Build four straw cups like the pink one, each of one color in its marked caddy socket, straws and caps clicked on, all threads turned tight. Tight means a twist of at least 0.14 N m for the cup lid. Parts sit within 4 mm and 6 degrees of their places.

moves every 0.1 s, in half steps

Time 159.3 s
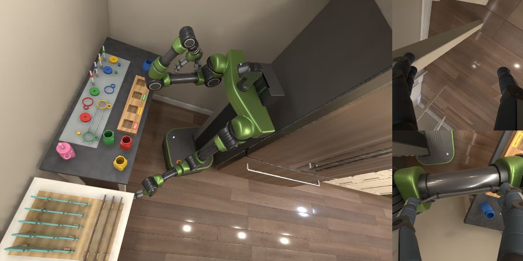C559 R560706452500600500403500477126t500425646i512574647m488574647e514731440 L520855285460588474588545517126t500575645i512426647m488426647e601808340

R503500501 L501498502
L510498494500498500500
L522498480499494503500
L541498467497490503500
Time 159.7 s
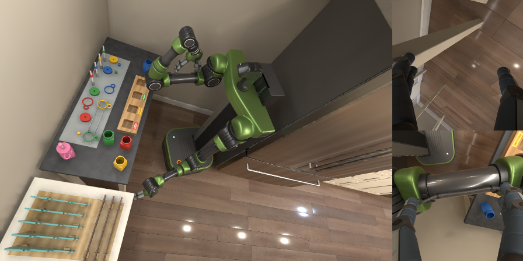C559 R559706452500600500403500477126t500425646i512574647m488574647e514731440 L523855283460587473587546519126t500575645i512426647m488426647e602808340

L553496455497486503500
L558496456497484503500
L551494460497486503500
L537496474497490503500
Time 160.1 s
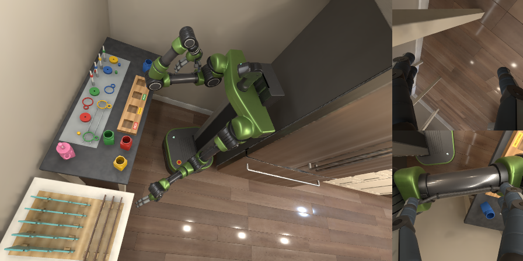C559 R560706452500600500403500477126t500425646i512574647m488574647e514731440 L532855275461586468584548525126t500575645i512426647m488426647e607809340

L518496486
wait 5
L503498501
hold
hold
L501498502
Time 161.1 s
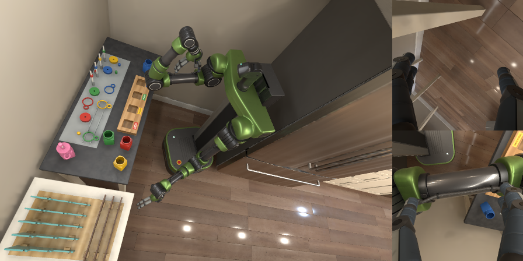C559 R560706452500600500403500477126t500425646i512574647m488574647e514731440 L533854274461586467583548526126t500575645i512426647m488426647e608810341

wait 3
R503494501 L503494501
R503488501e500492500 L503486501e497488499
R503480501e501482502 L503478501e497478499
R501472502e501476502 L500470500e497468499
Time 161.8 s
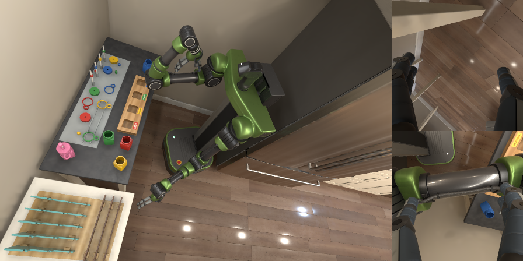C559 R560704452500600500403500477126t500425646i512574647m488574647e514729440 L533853274461586467584548526126t500575645i512426647m488426647e608808341

R501464504e501468502 L501464502e497462499
R501456504e501460502 L501454502e497454499
R503448501e500452500 L501446502e497448499
R503442501e500444500 L502440499e497446497
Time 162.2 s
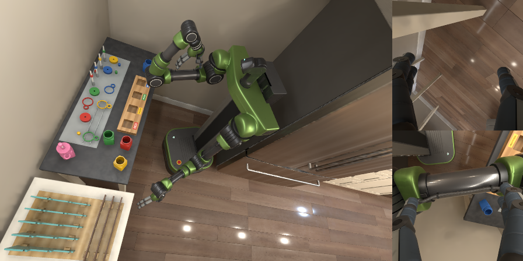C559 R559698452500600500403500477126t500425646i512574647m488574647e514721440 L533846274461586467584548526126t500575645i512426647m488426647e608801341

R503434501e499438498 L502434499e497446497
R503436501e498440501 L502436499e497446497
R503442501e500446500 L501442502e497446497
R503446501e500450500 L501444502e497446499
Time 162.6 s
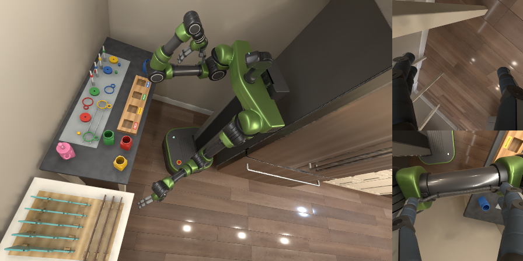C559 R560686452500600500403500477126t500425646i512574647m488574647e513710440 L533834274461586467583548526126t500575645i512426647m488426647e608791341

R503448501e500450500 L501446502e497446499
R503448503e500450500 L501446502e497446499
R503448503e501450502 L503446501e497446499
R501446502e501450502 L503446501e497446499
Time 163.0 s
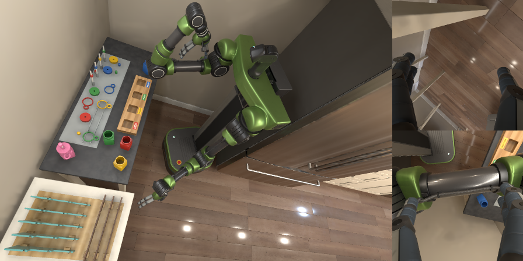C559 R560676452500600500403500477126t500425646i512574647m488574647e513701440 L533825274461586467584548526126t500575645i512426647m488426647e608782341

R501448502e500452500 L503446501e497446499
R503446501e500450500 L501446502e497446497
R503448501e500452500 L501448502e497448497
R503450501e500452500 L501450502e497448497
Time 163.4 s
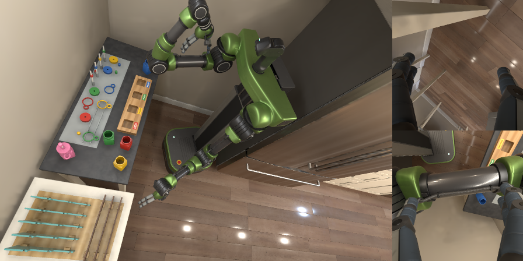C559 R559668452500600500403500477126t500425646i512574647m488574647e513691440 L533816274461586467584548526126t500575645i512426647m488426647e608772341

R503448501e500452500 L502448499e497448497
R503450503e500452500 L502448499e497448497
R503450503e501452502 L503448501e497448499
R503448503e501452502 L501446502e497448499
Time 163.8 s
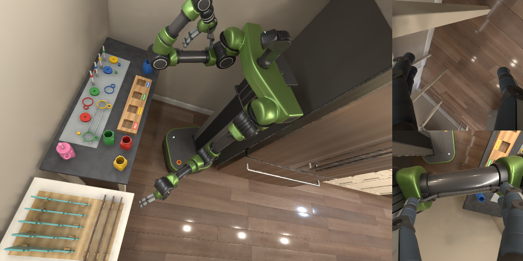C559 R560658452500600500403500477126t500425646i512574647m488574647e514682440 L533806274461586467584548526126t500575645i512426647m488426647e608763341

R503448501e500452500 L501446502e497448499
R503446501e500450500 L501446502e497448497
R503450501e500454500 L503448501e497448499
R501448502e501452502 L503446501e497448499
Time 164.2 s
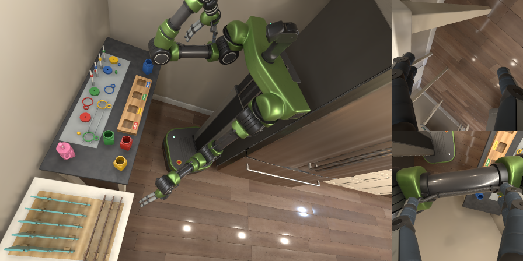C559 R560649452500600500403500477126t500425646i512574647m488574647e513673440 L533797274461586467584548526126t500575645i512426647m488426647e608754341

R501448504e501452502 L503446501e497448497
R503450503e501454502 L503448501e497448497
R503450503e500454500 L501450502e497448497
R503448501e500452500 L501448502e497448497
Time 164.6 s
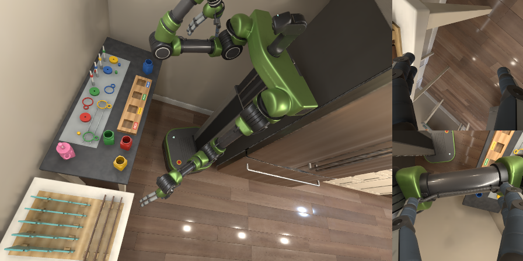C559 R560640452500600500403500477126t500425646i512574647m488574647e513664440 L533788274461586467584548526126t500575645i512426647m488426647e608745341

R503448501e500452500 L501448502e497448497
R503448501e500452500 L503446501e497448497
R503448501e500452500 L503448501e497448497
R503450501e500454500 L503448501e497448497
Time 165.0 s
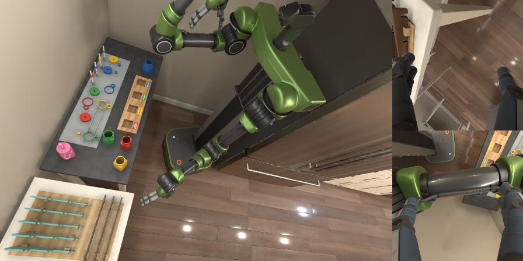C559 R559632452500600500403500477126t500425646i512574647m488574647e513655440 L533780274461586467584548526126t500575645i512426647m488426647e608736341

R503448503e500452500 L503448501e497448497
R503448503e500452500 L503448501e497448497
R503450503e501452502 L501448502e497448497
R503454501e501458502 L501452502e497448499
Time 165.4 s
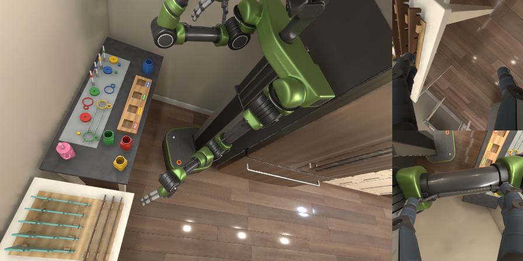C559 R559623452500600500403500477126t500425646i512574647m488574647e513646440 L533771274461586467584548526126t500575645i512426647m488426647e608727341

R503460501e503464501 L501458502e497448499
R503468501e503472501 L503466501e497456499
R503476503 L503476501e497470499
R503486503 L503486501e497484497
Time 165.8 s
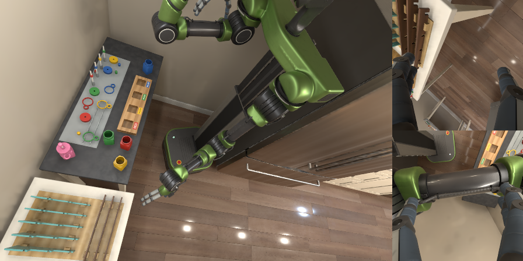C559 R560616452500600500403500477126t500425646i512574647m488574647e514640440 L533764274461586467584548526126t500575645i512426647m488426647e608719341

hold
hold
hold
R495504519512500491500t500507500i500493500m500493500 L501468502499500503500t500492500i500508500m500508500
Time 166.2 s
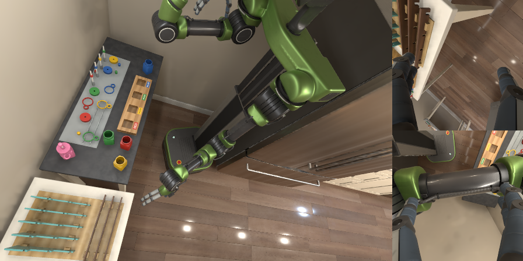C559 R559615452500600500403500477126t500425646i512573647m488573647e514639440 L533763274461586467584548526126t500575646i512426647m488426647e608718341

R487510537524500480500t500512500i500488500m500488500 L503444501496500506500t500488500i500512500m500512500
R476514559537502468500t500511500i500489500m500489500 L503438501488500513500t500489500i500511500m500511500
R467516575548502459500t500510499i500490499m500490499 L503454503482500520500t500489500i500511500m500511500
R459518592560500450500t500511500i500489500m500489500 L501474504483500517500t500489500i500511500m500511500
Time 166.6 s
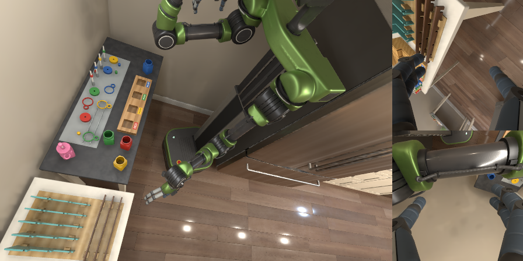C559 R555617463521595524405526481101t500440646i512558647m488558647e515651443 L533754274454580461579557522101t500560646i512442647m488442647e611719343

R453518603568498443500t500511500i500489500m500489500 Lt500489500i500511500m500511500
R447514605575496440500t500512500i500488500m500488500 Lt500489500i500511500m500511500
R440510603578492437500t500507500i500497500m500497500 Lt500494500i500503500m500503500
R436504599580488436500t500509500i500493500m500493500 L503498501t500491500i500507500m500507500
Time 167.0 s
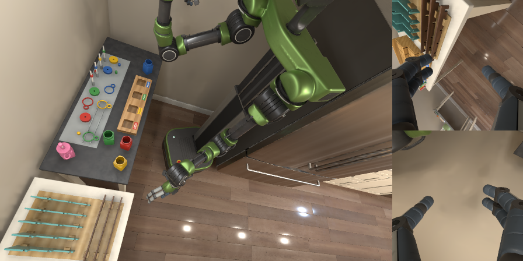C559 R546619482551561561423564499079t500452646i512548647m488548647e524676451 L533753274452577459578559521080t500548646i512452647m488452647e613720345

R432500594577484435500t500502500i500497500m500497500 Lt500498500i500503500m500503500
R424498586577478433500t500503500i500496500m500496500 Lt500497500i500504500m500504500
R416498576572472433500t500514498i500490499m500490499 Lt500490499i500507500m500507500
R405502565570466431500t500501500i500498500m500498500 Lt500476496i500518498m500518498
